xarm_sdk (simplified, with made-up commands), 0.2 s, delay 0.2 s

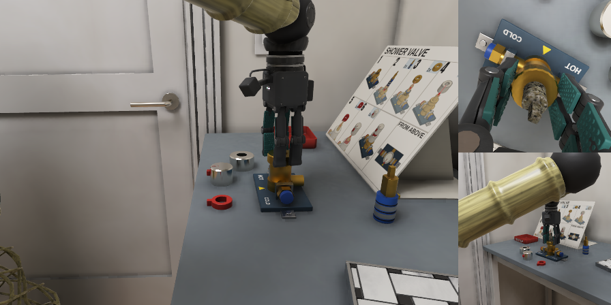R 742 -414 86, 0 0 -100, 21 98 0, 49. Base. Camera 429 -877 278, 39 86 -33, 91 -41 -1
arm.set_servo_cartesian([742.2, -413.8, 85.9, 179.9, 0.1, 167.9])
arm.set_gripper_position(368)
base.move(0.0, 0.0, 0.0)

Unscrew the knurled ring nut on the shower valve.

arm.set_servo_cartesian([742.7, -413.5, 86.1, 180.1, 0.4, 200.5])
arm.set_gripper_position(450)
